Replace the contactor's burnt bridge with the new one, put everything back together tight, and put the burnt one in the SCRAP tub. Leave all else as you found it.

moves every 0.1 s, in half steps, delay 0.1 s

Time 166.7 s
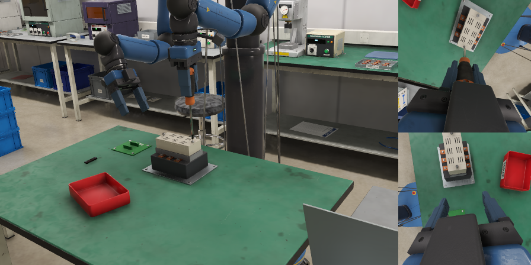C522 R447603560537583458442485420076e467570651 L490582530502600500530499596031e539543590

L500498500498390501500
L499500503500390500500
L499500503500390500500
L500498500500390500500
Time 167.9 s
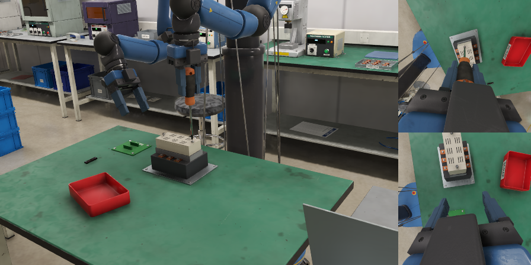C522 R447603560537583458442485420076e467570651 L490582530498600501417499445031e540544590

hold
hold
L501500502500454500500
L500498500500408500500
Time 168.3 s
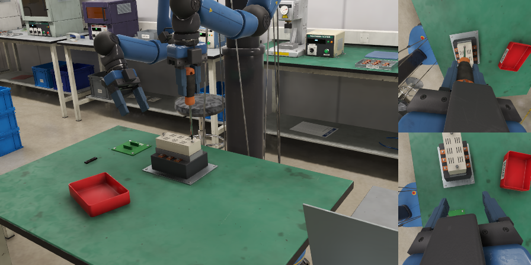C522 R447603560537583458442485420076e467570651 L490582530498600501421499439031e540544590

L500498500500392500500
L500498500500390500500
L500500500500390500500
L500500500498398501500
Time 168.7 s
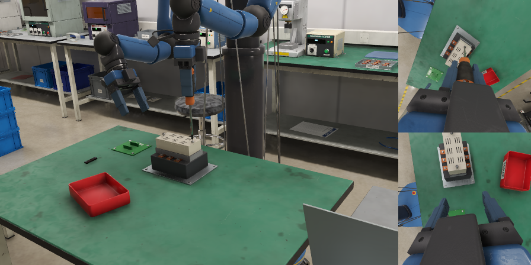C522 R447603560537583458442485420076e467570651 L490582530498600499501499400031e540544590

L501508502498436501500
L501514502500486500500
L500510500502540499500
L500504500500582500500
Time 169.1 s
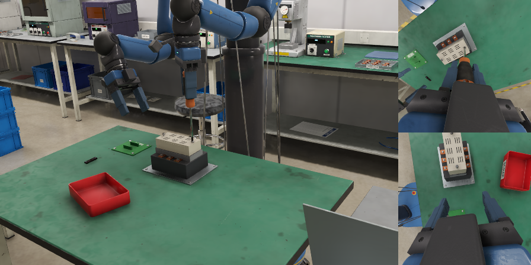C522 R447603560537583458442485420076e467570651 L490583530499600499515499401032e540544591

L500504500500602500500
L500504500500606500500
L500504500500604500500
L500504500500604500500
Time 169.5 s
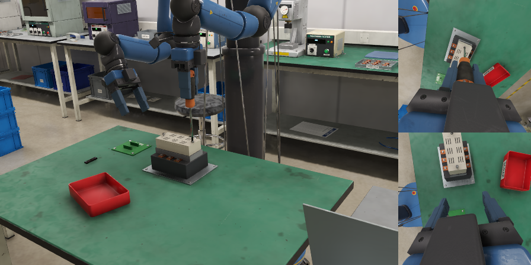C522 R447603560537583458442485420076e467570651 L490583530498600500442499418031e540544590

L500504500500606500500
L501504502500606500500
L501504502500606500500
L500504500502606499500
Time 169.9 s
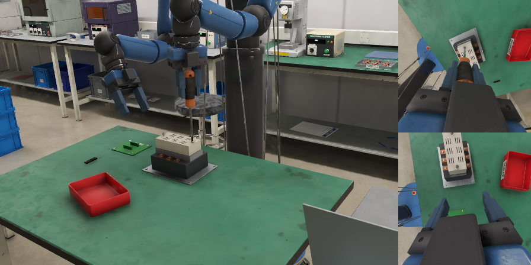C522 R447603560537583458442485420076e467570651 L490583530499600501401499483031e540544590

L500504500502604499500
L503504501500606500500
L503504501500606500500
L502504499499606498500
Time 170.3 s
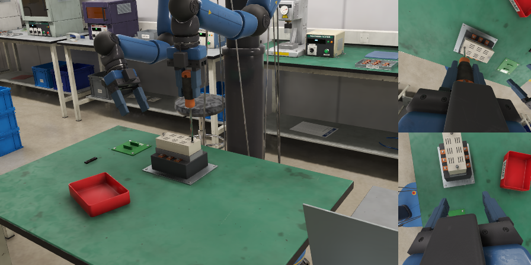C522 R447603560537583458442485420076e467570651 L490583530500600501413500550031e539543590

L500504500501604497500
L502504499501604497500
L502504499500606500500
L502504499500606500500
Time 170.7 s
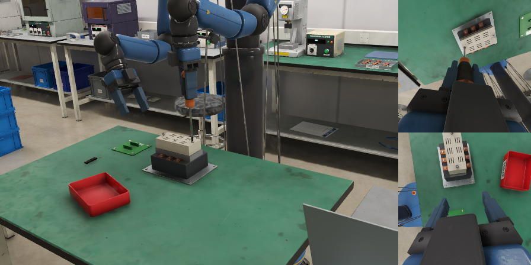C522 R447603560537583458442485420076e467570651 L490583530502600500483500599031e539543590

L502504499499606498500
L500504500499598498500
L500504500499562498500
hold
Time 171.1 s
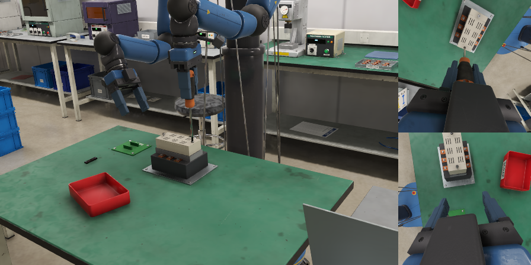C522 R447603560537583458442485420076e467570651 L490584530502600499546500589031e539543590

L502504499
hold
L502504499500508500500
L502504499500548500500
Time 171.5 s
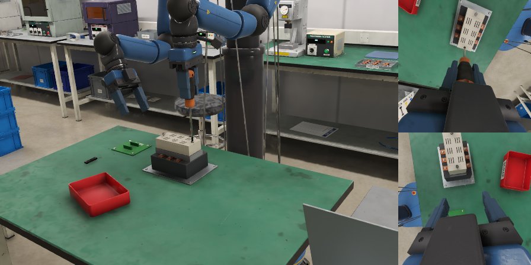C522 R447603560537583458442485420076e467570651 L490584530502600499548500588031e539543590

L502504499499588498500
L500504500499608498500
L500504500499604498500
L502504499500566500500
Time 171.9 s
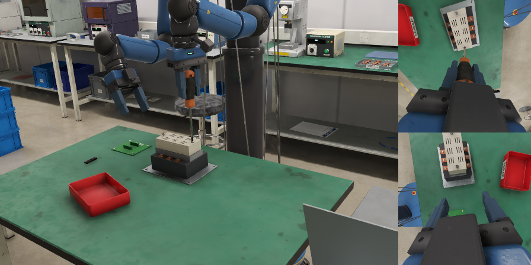C522 R447603560537583458442485420076e467570651 L490584530502600498591499542031e539544590

L502504499
hold
hold
L500494500499486498500
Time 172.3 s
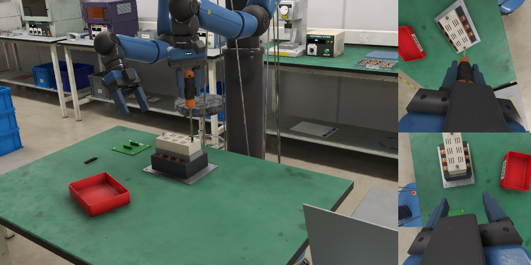C522 R447603560537583458442485420076e467570651 L490584530501600498597500524031e539544591

L500488500499464498500
L500488500500438500500
L501494502500416500500
L501496502500406500500
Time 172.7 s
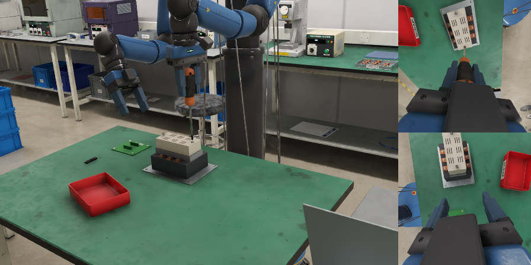C522 R447603560537583458442485420076e467570651 L490582530502600498583499556031e539544590

L501498502498406501500
L500498500498406501500
L500500500500404500500
L500498500501404502500
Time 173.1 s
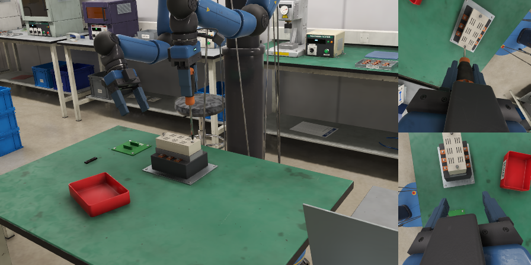C522 R447603560537583458442485420076e467570651 L490582530502600499525500597031e539543590

L500500500500410500500
L501508502500444500500
L501514502500488500500
L501512502500544500500
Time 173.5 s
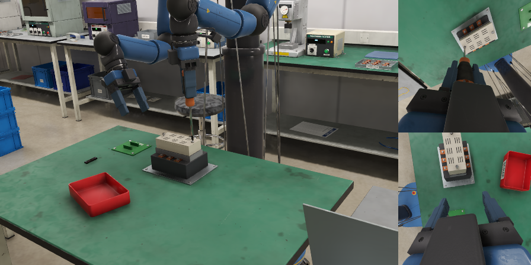C522 R447603560537583458442485420076e467570651 L490583530502600501476500597032e539543590

L500504500500588500500
L500504500500606500500
L500504500500604500500
L500504500500566500500
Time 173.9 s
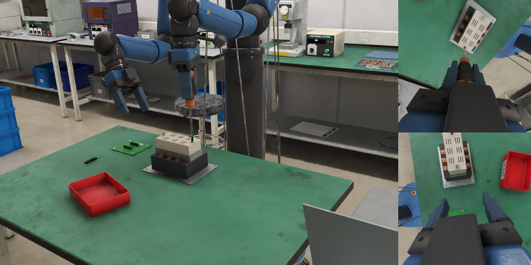C522 R447603560537583458442485420076e467570651 L490584530502600499536500593031e539543590

L500504500500524500500
hold
hold
L500504500500548500500
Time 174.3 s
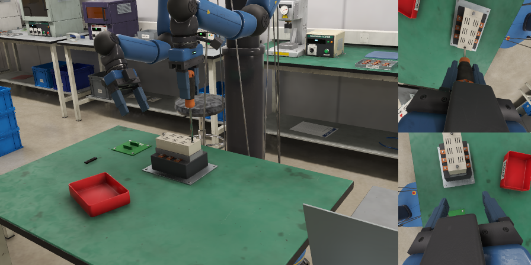C522 R447603560537583458442485420076e467570651 L490584530502600499553500585031e539543590

L500504500500594500500
L500504500500610500500
L500504500500604500500
L501504502500566500500
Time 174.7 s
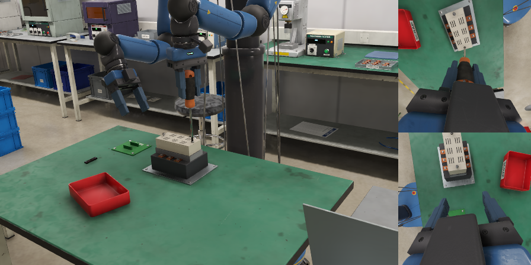C522 R447603560537583458442485420076e467570651 L490584530501600498596499528031e539544590

L501504502500526500500
hold
hold
L500504500500538500500
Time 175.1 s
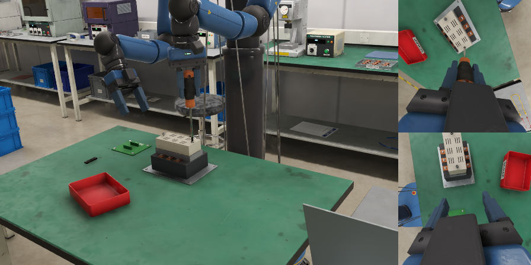C522 R447603560537583458442485420076e467570651 L490584530501600498598500518031e539544591

L500504500499572498500
L500504500499584498500
L500504500500580500500
L500504500500552500500
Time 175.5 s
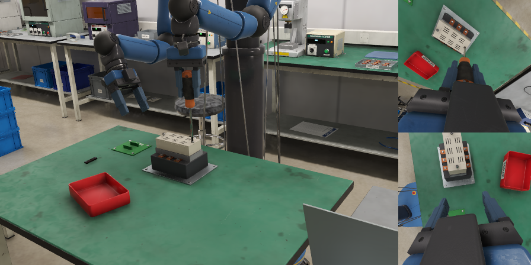C522 R447603560537583458442485420076e467570651 L490584530500600498596499471031e540544591

L500504500500522500500
hold
hold
L501486502500488500500
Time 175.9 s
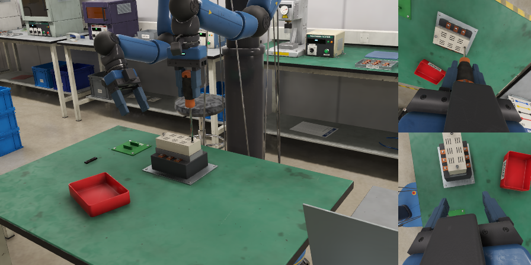C522 R447603560537583458442485420076e467570651 L490584530500600498591499458031e540544591

L501470502498468501500
L498474504498450501500
L493490507500436500500
L489498509501420502500
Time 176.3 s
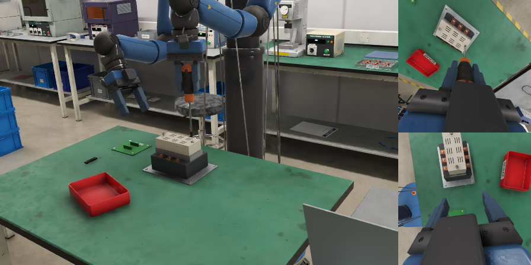C522 R447603560537583458442485420076e467570651 L489580531500600497600500493031e539544591

L488500510499406503500
L485500510499400503500
L485500510502398503500
L486500512502396503500
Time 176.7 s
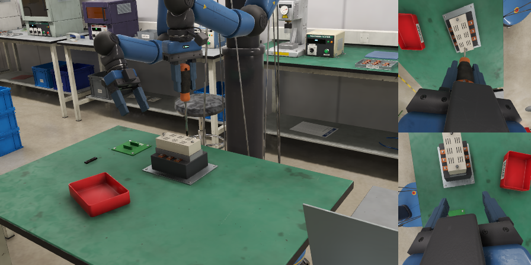C522 R447603560537583458442485420076e467570651 L486580533500600498579502562031e537544592

L488500510499396503500
L488498510499396503500
L486498512499396503500
L485498510502396503500
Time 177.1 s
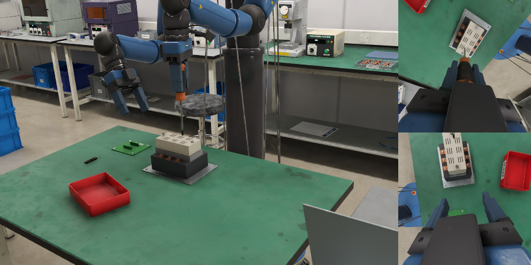C522 R447603560537583458442485420076e467570651 L483580535500600497521503598031e536544592

L485500510502396503500
L487500509501396502500
L488500510499398503500
L488498510499396503500
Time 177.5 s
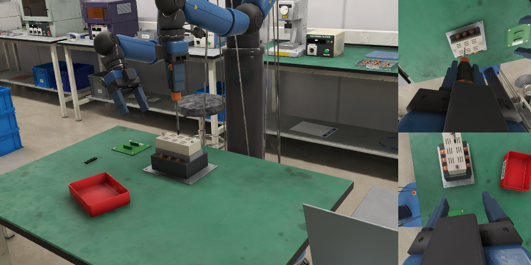C522 R447603560537583458442485420076e467570651 L480580537500600498438502579031e535543593

L486498512502396503500
L486498512502396503500
L486500512501396502500
L487500509501396502500
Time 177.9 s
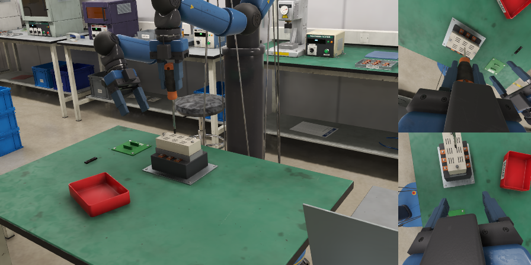C522 R447603560537583458442485420076e467570651 L477580539499600498402500521031e533542594

L487498509499398503500
L488500510499398503500
L486500512502396503500
L486500512502396503500
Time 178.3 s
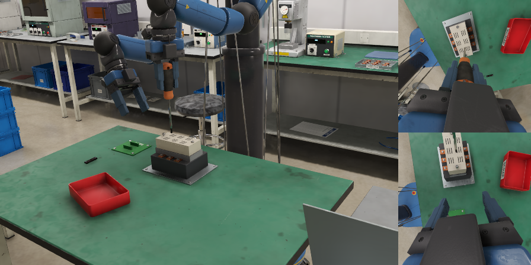C522 R447603560537583458442485420076e467570651 L474580542499600498422498438031e531542595

L486498512501396502500
L488498510501396502500
L487498509499398503500
L487500509499404503500
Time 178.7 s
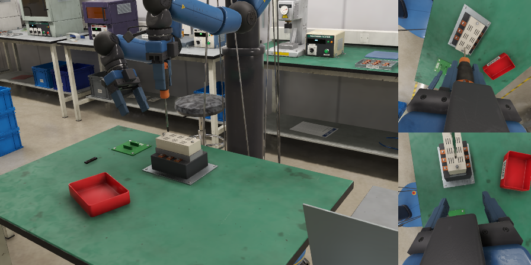C522 R447603560537583458442485420076e467570651 L471580544499600498488498401031e530541596

L488500510501410502500
L491500508501426502500
L493500504501446502500
L497500502501470502500
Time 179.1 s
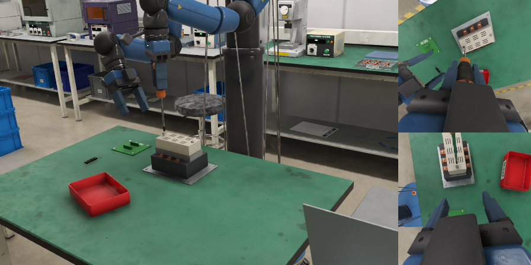C522 R447603560537583458442485420076e467570651 L468580545499600498543499410031e529541596

L499498503500490500500
L501498502
hold
L500502500
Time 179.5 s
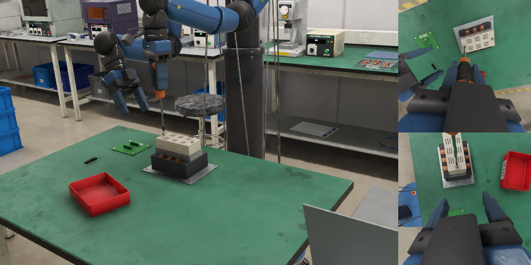C522 R447603560537583458442485420076e467570651 L468580546499600498547499412031e529541597

L502510499
L502516499503508501500
L500512500503546501500
L501504502500588500500
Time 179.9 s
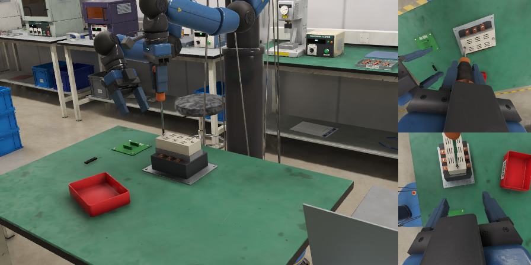C522 R447603560537583458442485420076e467570651 L468583545498600499533500406032e529541596

L501502502500606500500
L501502502500610500500
L501502502500610500500
L501502502500610500500
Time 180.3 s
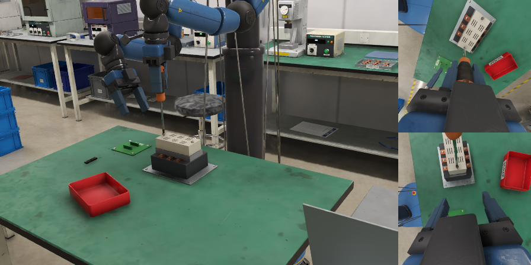C522 R447603560537583458442485420076e467570651 L468583546498600500463499407031e529541596

L501502502502610499500
L501502502502610499500
L501502502500610500500
L501502502500610500500
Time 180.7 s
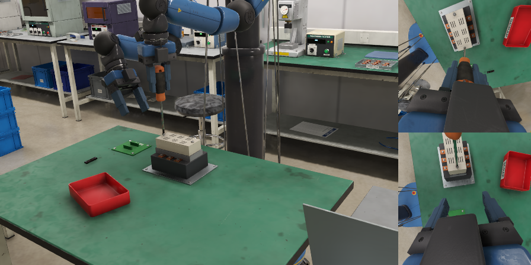C522 R447603560537583458442485420076e467570651 L468583546499600501403499475031e529540596

L501502502500610500500
L501502502502610499500
L501502502502610499500
L503502501500610500500
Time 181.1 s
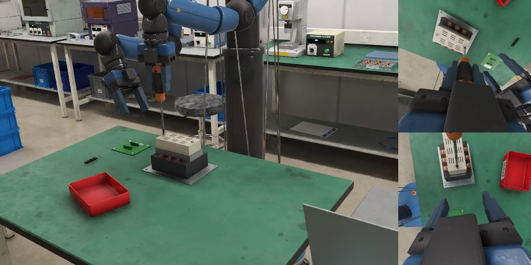C522 R447603560537583458442485420076e467570651 L468583546500600502416499555031e528539595

L503502501500610500500
L501502502499610498500
L500502500499612498500
L502502499502610499500
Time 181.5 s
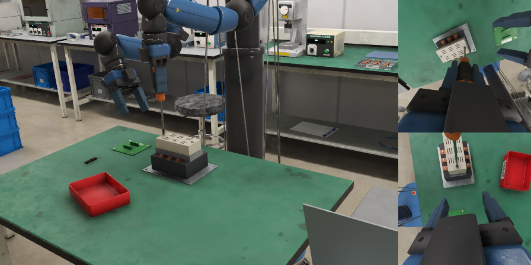C522 R447603560537583458442485420076e467570651 L468583546501600500485500599031e528539596

L502502499502610499500
L503502501500610500500
L501502502500610500500
L500502500499610498500
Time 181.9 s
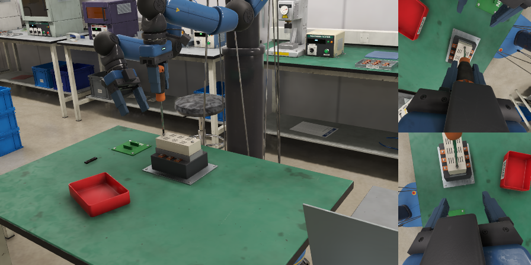C522 R447603560537583458442485420076e467570651 L469583546501600499563500578031e528540596

L500502500499610498500
L502502499500610500500
L502502499500610500500
L500502500500610500500
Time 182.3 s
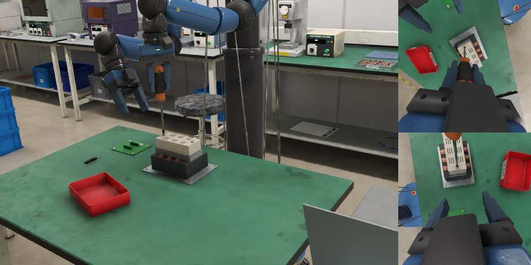C522 R447603560537583458442485420076e467570651 L468583546500600498599500516031e528540597

L500502500500610500500
L500500500500600500500
L500494500500548500500
L500488500500488500500
